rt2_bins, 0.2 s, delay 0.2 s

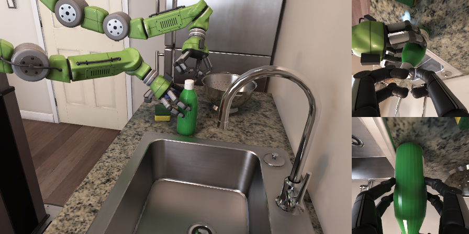R 662 115 274, 81 0 -59, 0 100 0, 55, tips 19 -37 147, 18 34 146, -18 37 147, -18 -37 146. L 673 133 371, 2 -57 -82, 85 44 -29, 0, tips 0 3 148, 18 -11 108, -18 -11 108, -18 11 108. Camera 770 -736 671, -15 88 -46, 98 19 4

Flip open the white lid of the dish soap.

0 128 128 128 128 128 128 174 128 129 128 128 127 128 128 128 128 128 128 128 127 127 134 128 128 128 255 128 126 127 128 128 128 128 128 128 128 128 128
